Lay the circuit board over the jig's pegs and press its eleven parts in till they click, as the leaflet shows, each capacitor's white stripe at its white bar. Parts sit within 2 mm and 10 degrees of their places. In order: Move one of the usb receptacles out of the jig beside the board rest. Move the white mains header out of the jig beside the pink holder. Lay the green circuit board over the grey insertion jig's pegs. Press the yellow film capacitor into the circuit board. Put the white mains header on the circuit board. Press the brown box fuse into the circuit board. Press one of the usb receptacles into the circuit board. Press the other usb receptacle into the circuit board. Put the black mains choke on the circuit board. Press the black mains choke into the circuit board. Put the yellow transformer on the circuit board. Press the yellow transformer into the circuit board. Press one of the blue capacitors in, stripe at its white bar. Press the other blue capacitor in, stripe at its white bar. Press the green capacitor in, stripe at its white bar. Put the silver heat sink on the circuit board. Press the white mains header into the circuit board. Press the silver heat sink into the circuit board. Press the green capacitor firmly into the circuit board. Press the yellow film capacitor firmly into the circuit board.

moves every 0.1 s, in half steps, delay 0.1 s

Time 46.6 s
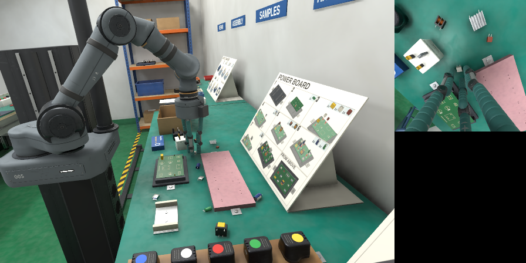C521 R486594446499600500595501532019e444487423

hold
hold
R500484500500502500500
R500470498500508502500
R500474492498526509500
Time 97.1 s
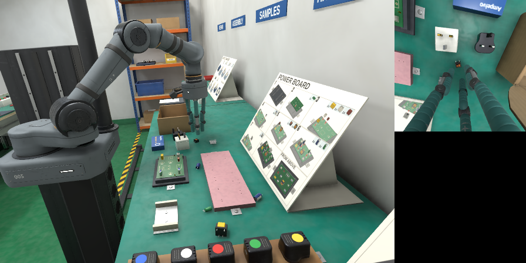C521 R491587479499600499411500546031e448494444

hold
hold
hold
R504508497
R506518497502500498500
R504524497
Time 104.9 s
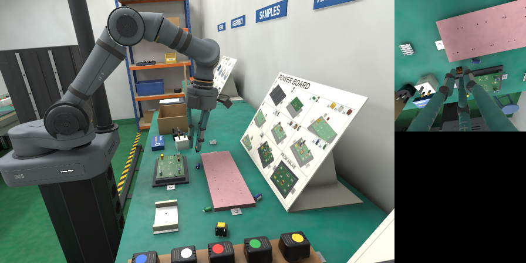C521 R486581435480598498558511419019e449486420

R403490492499502518500
R411502495499502516500
R432508495499500515500
R459518498
R482524499
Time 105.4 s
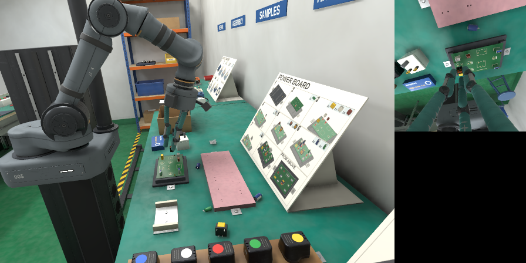C521 R467581434469595498556516419019e441482418

R494518501
R500506500
hold
hold
R502504500499500504500
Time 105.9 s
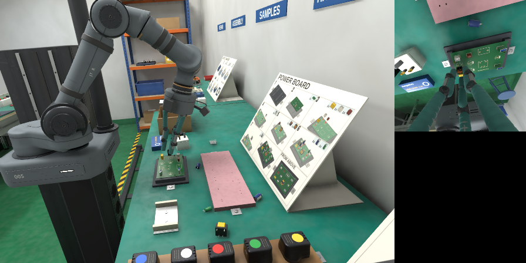C521 R466583434468595498556517419019e442482418

R504508499499500506500
R504510499
R502508500500500502500
R500506500
R500506500
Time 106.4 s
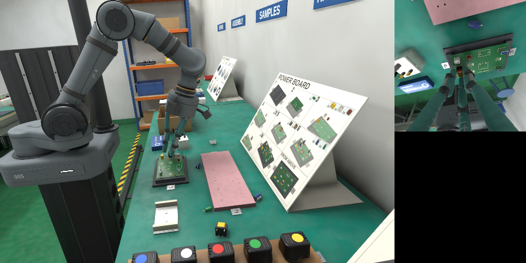C521 R467585434465594498555519419019e445484419

hold
hold
hold
R500504500500500498500
R500510500498500498500
R500512500
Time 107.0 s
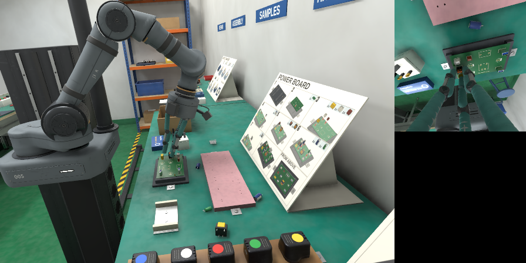C521 R467586434466594498555518419019e445484419

R500516500
R498516500500500500500
R498512500
R498504500
R498496500
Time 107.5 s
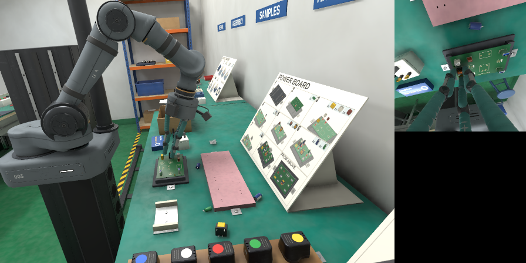C521 R467587434467594497555517419019e445484419

R498494500
R498494500
hold
hold
hold
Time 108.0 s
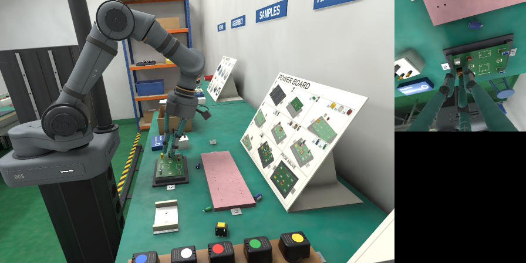C521 R467586434466594497555517419019e445484419

R500502500
R500504500
R500504500500500498500
R500502500501500494500
R500504500
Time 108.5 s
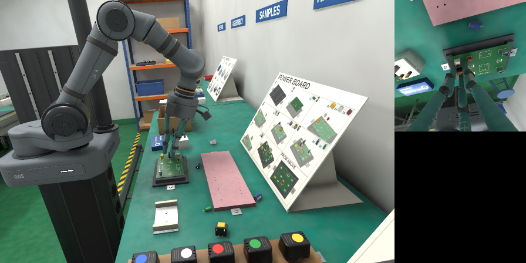C521 R467587434467594497556516419019e444484419

R500510500500500498500
R500514500
R500516500
R500516500
hold
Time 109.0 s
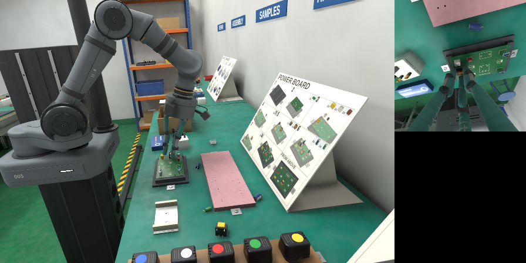C521 R467588434469595497556515418019e444484419

R500504500
R500496500
R500494500
R500494500
hold
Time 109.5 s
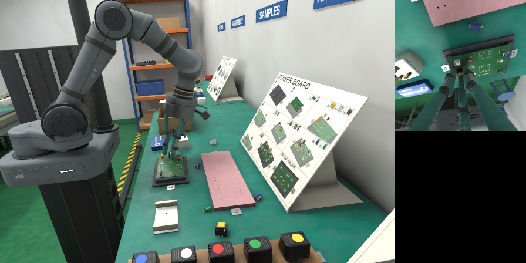C521 R467587434469595497556515418019e444484419

R500498500
hold
hold
R500502500
R500504500
R500504500500500498500
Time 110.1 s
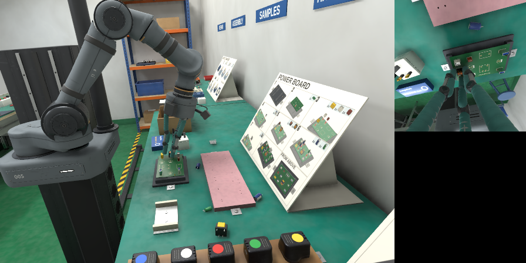C521 R467587434469595497556515418019e444484419

R500504500499500496500
R500506500
R500510500
R500516500
R500520500
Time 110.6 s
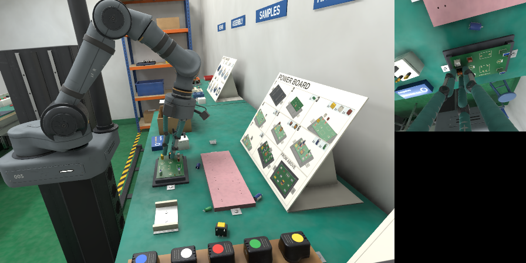C521 R467588434471596496556514418019e443483419

hold
hold
R500510500500500500500
R500502500
R500500500
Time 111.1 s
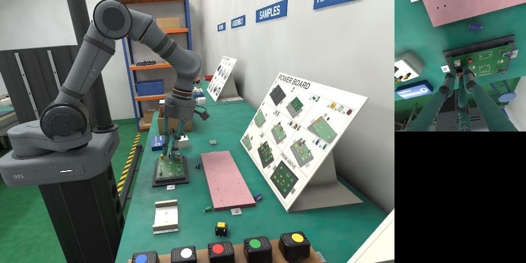C521 R467588434471596496556514418019e443483419

R500498500
hold
hold
hold
R500494500
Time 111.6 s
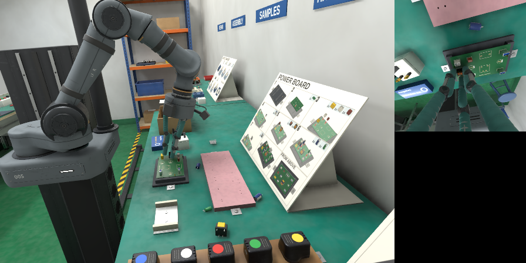C521 R467588434471596496556514418019e443483419

R498488500
R498486500
R498488500
hold
hold
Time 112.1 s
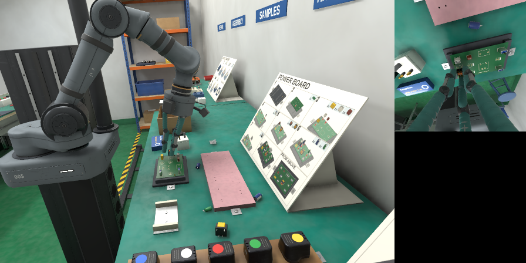C521 R466585434471596497556514418019e441482419

hold
R502506498502500498500
R502510498
R500510498
R500508500
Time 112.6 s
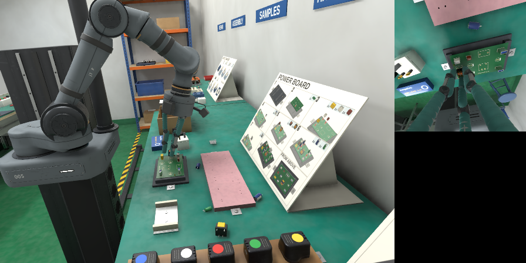C521 R466586434472596497556514419019e442482418

R500508502
R500506500
R500506500
hold
hold
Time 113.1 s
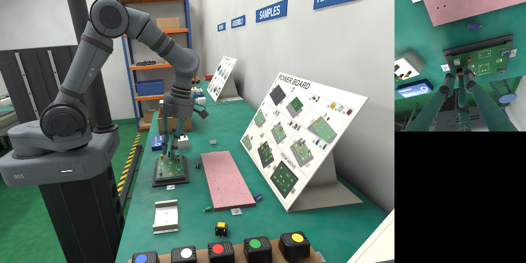C521 R466587434472596497556514418019e442482418

R500502500
R500498500
R500496500
hold
R498502500
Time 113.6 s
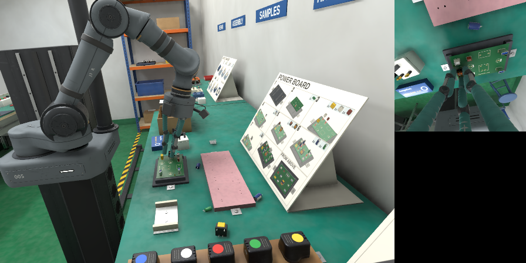C521 R466586434472596497556514418019e442482418

R498504500
R500506500
R500506500
hold
hold
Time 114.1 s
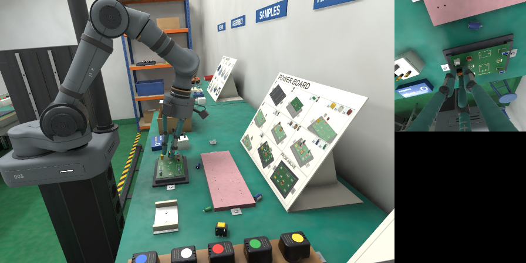C521 R466587434472596497556514418019e442482418

R500506500
hold
hold
R502504500
R504502499
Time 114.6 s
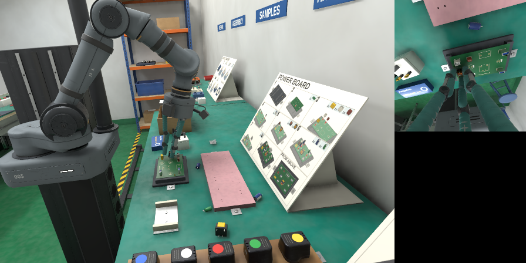C521 R466587434472596497556514418019e442483418

R502502502
hold
R498502502
R496502503
R496502501
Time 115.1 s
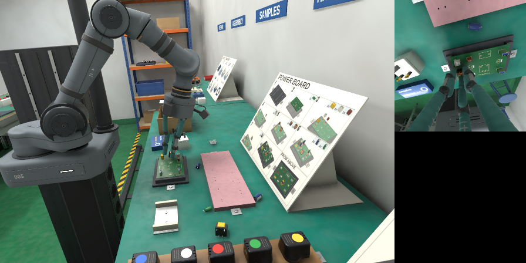C521 R467587434472596497556514418019e442482419

R496502499
R497502496
R499502496
R501502496
R504502497
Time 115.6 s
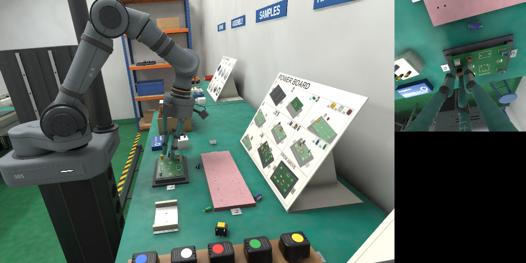C521 R466587434472596497556514419019e442482418

R504502499
R504502501
R502504502
R500506500
hold
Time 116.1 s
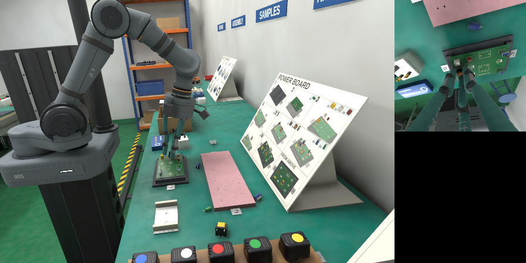C521 R467587433472596497556514418019e442483418

R498506500
hold
hold
R498500500
R498496500
R502496502
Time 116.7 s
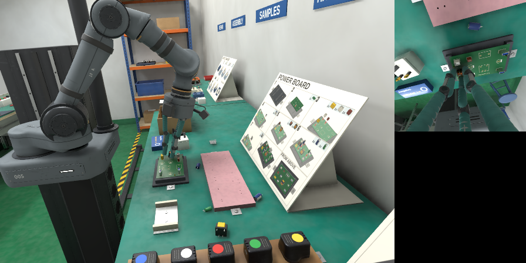C521 R466587434472596497556514418019e442482418

R504498501
R504502501
R502504500
R500506500
R498506500
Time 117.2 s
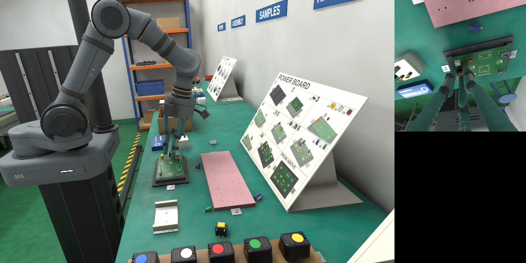C521 R467587434472596497556514418019e442483419

hold
hold
R498502500499500504500
R498502498499500506500
R496502499499500506500
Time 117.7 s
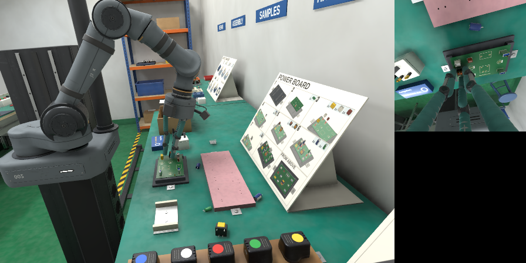C521 R467588434470595497556515419019e444483419

R496502499499500506500
hold
hold
hold
R496502499500500502509
hold
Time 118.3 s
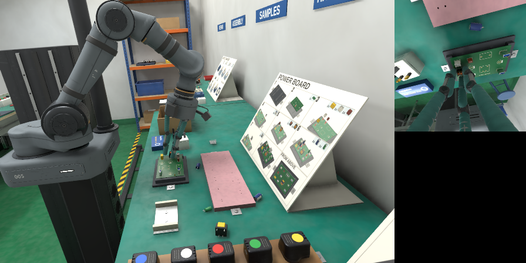C521 R467588434468595497556516419019e445484419

R496500499
hold
hold
R498500500
hold
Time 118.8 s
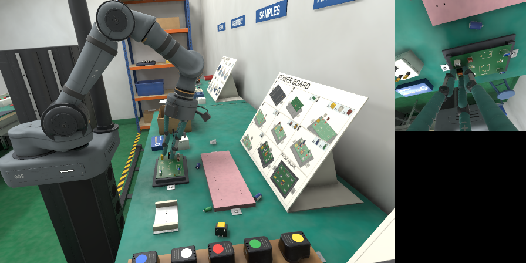C521 R466588434467594497556517419020e445484419

hold
hold
R500500500498500502510
R500502500498500502504
R500498500500500500500
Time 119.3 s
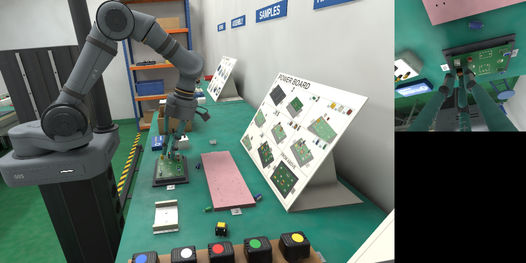C521 R466588434466594496556517419024e445485420

R500482500502500498500
R496466503503498495506
R484468513515488481500
R474480523525478469500
R474490521523480469500
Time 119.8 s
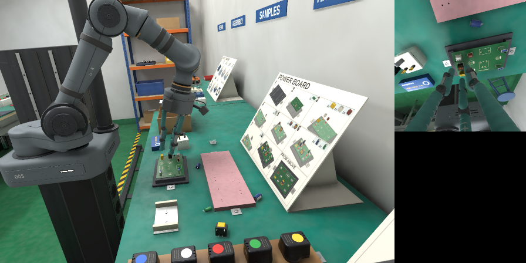C521 R464582436476597502562517423030e433478415

R483496516516486477500
R494500509508492488500
hold
hold
hold
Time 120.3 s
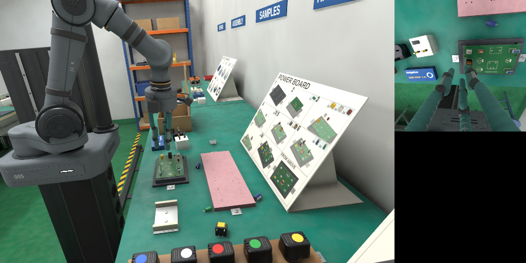C521 R461581439490599509571514431030e425474411

R502506500
R502512500502500500500
R502516500
R500514500
R500512500
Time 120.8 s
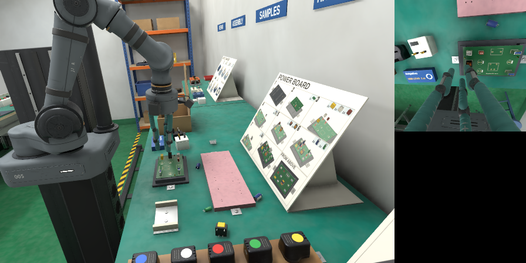C521 R461584438490599510571515431030e426475411

R498512500
R498514500
R498518500
hold
hold
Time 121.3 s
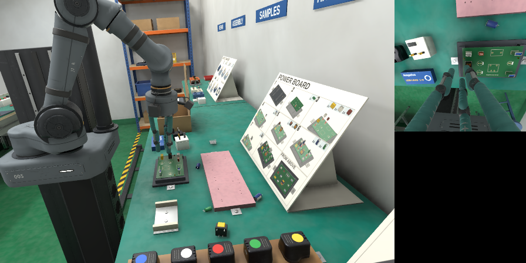C521 R462585438492599510571513431030e426475411

R496510503
R496502503
R498494502
R500486500
R500478500
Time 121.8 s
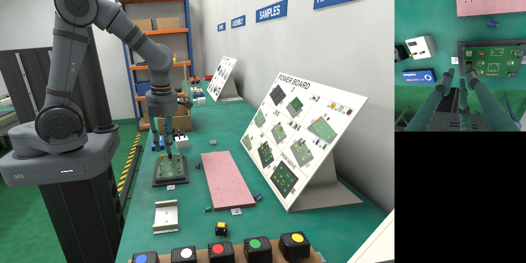C521 R462584439490599510571514431030e426475411

R498474500
R498472500
R500474500
R500484500
hold
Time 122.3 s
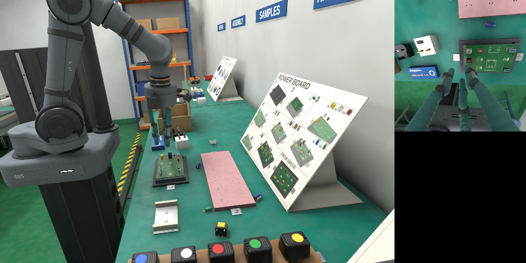C521 R461577438490599510571514431030e422474410

hold
hold
hold
R504502491500488498500
R511502482501474496511
R517502470503456495500
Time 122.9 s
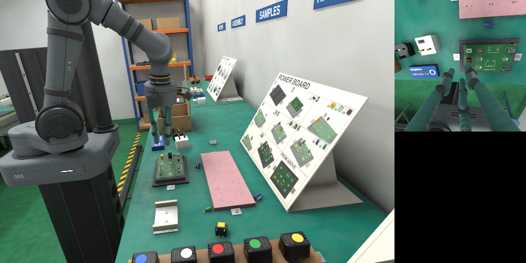C521 R462577437490599510575514436030e423474409

R521502459503442493500
R523504453504432491500
R525504450504428491500
R527504448504426491500
R527502450504424491500
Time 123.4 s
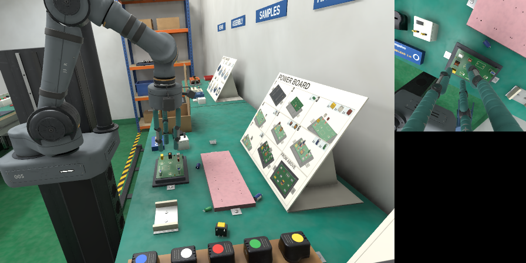C521 R468578426491599508599510488041e426475404

R527502450504424491500
R527504450502424491500
R527504450503426493500
R527504450503426493500
R527504448502424491500
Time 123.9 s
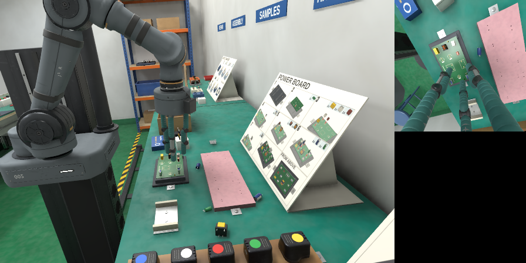C521 R475579412492599507583503555041e429478398

R525504448502424491500
R527502448503424493500
R527502450501426494500
R527504450501424494500
R527504450501424494500
